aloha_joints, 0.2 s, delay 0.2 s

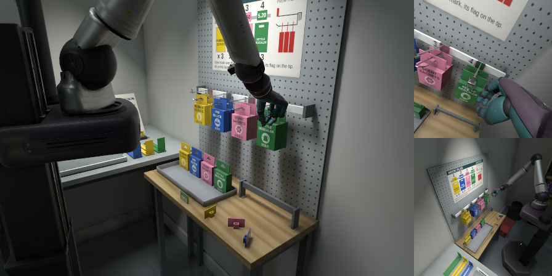R joints 33 43 36 113 -33 -9 12, 571 69 379, 8 27 -96, 97 21 14, 7, tips 15 36 124, 24 57 125, 6 58 125, -10 41 64, -21 39 58. Torso joints 913. Base. Camera 84 -667 606, 34 89 -31, 93 -36 0
[0.573, 0.744, 0.627, 1.968, -0.568, -0.165, 0.216, 0.07, 0.015, 0.036, 0.124, 0.024, 0.057, 0.125, 0.006, 0.058, 0.125, -0.010, 0.041, 0.064, -0.021, 0.039, 0.058, 0.913, 0.000, 0.000, 0.000]

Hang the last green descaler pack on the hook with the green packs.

[0.271, 0.925, 0.343, 2.074, -0.340, -0.580, 0.038, 0.07, 0.015, 0.036, 0.124, 0.024, 0.057, 0.125, 0.006, 0.058, 0.125, -0.010, 0.041, 0.066, -0.021, 0.039, 0.059, 0.913, 0.000, 0.000, 0.000]
